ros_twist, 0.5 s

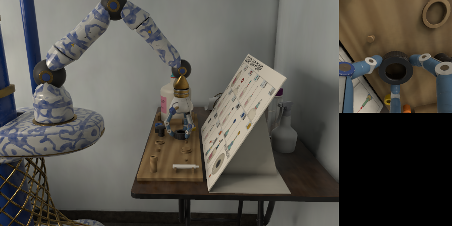R 535 65 33, 0 1 -100, -63 77 1, 52, tips 0 -33 146, 30 17 146, -30 17 146. Base. Camera 545 -1135 476, -5 96 -29, 100 4 -1

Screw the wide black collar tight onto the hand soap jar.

twist: {linear: {x: 0.000, y: 0.005, z: 0.077}, angular: {x: 0.00, y: 0.00, z: 0.04}}
gripper: {position: 0.037}
thumb: {thumb_x: 0.000, thumb_y: 0.000, thumb_z: 0.000}
index: {index_x: 0.000, index_y: 0.000, index_z: 0.000}
middle: {middle_x: 0.000, middle_y: 0.000, middle_z: 0.000}
cmd_vel: {linear: {x: 0.000, y: 0.000}, angular: {z: 0.000}}
